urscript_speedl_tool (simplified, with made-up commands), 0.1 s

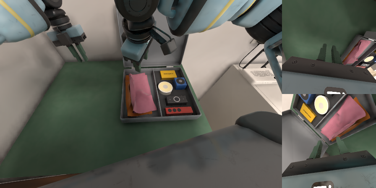R 2 222 298, 5 94 34, -43 33 -84, 47. L -267 271 389, 13 98 -11, 98 -12 15, 18. Base. Camera 414, 0 81 58, 100 0 0

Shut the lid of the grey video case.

right: speedl(in_tool([-0.009, -0.098, -0.033, 0.13, -0.08, -0.72]), a=5)
right: rq_move(137)
left: speedl(in_tool([0.000, 0.000, 0.000, 0.00, 0.00, 0.00]), a=5)
left: rq_move(214)
set_base([0.000, 0.000, 0.00])
